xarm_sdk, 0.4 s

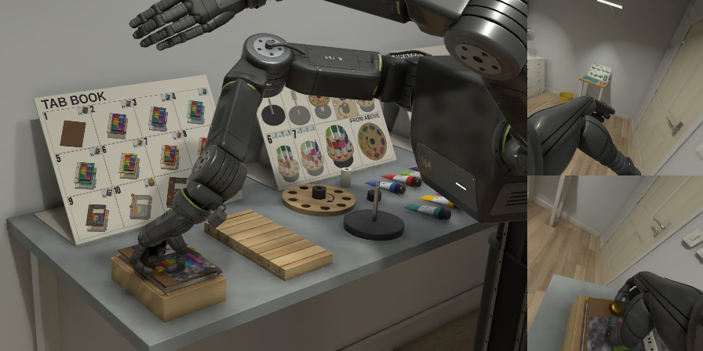R 612 -44 60, -1 0 -100, 98 -17 -1, 11, tips 10 22 91, 14 56 91, 5 37 56, -8 33 51, -18 33 45. L 627 48 490, 66 -54 -53, -63 -77 0, 81, tips 13 10 103, 18 -89 104, 3 -90 105, -11 -90 102, -24 -88 86. Base. Camera 792 1031 643, -29 -89 -35, -95 30 4
right.set_servo_cartesian([611.9, -43.7, 59.6, -179.6, 0.2, 80.0])
right.set_gripper_position(116)
right.move_thumb(10.0, 22.5, 90.8)
right.move_index(14.5, 55.6, 90.9)
right.move_middle(5.4, 36.6, 56.2)
right.move_ring(-8.3, 33.2, 50.6)
right.move_little(-18.3, 33.1, 45.3)
left.set_servo_cartesian([627.3, 48.2, 490.2, 179.9, -58.0, -39.3])
left.set_gripper_position(850)
left.move_thumb(12.7, 10.3, 103.3)
left.move_index(17.7, -89.0, 104.3)
left.move_middle(3.3, -89.5, 105.3)
left.move_ring(-10.5, -90.1, 102.1)
left.move_little(-23.6, -87.9, 85.7)
base.move(0.0, 0.0, 0.0)

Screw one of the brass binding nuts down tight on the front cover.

right.set_servo_cartesian([612.0, -44.3, 59.6, -180.0, -0.1, 96.6])
right.set_gripper_position(78)
right.move_thumb(14.6, 26.2, 90.6)
right.move_index(14.3, 53.4, 92.1)
right.move_middle(5.4, 36.5, 62.3)
right.move_ring(-8.3, 34.2, 55.8)
right.move_little(-17.4, 33.1, 49.8)
left.set_servo_cartesian([627.5, 48.3, 490.2, 179.9, -58.0, -39.3])
base.move(0.0, -0.1, 0.0)
